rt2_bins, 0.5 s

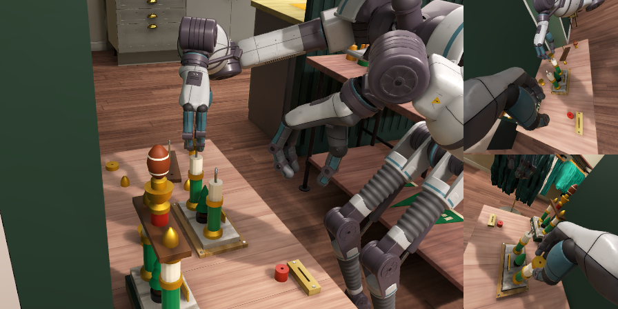R 740 29 215, 2 3 -100, 50 86 3, 30, tips 21 29 153, 34 79 154, 9 80 154. L 656 361 295, 0 0 -100, -57 82 0, 39, tips 22 -28 153, 33 -87 154, 9 -88 154. Base. Camera 1096 944 698, -39 -79 -47, -91 41 6

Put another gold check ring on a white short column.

0 128 128 108 128 128 128 221 128 128 128 128 128 128 128 128 128 128 128 128 128 128 128 171 128 128 128 128 128 128 128 128 128 128 128 128
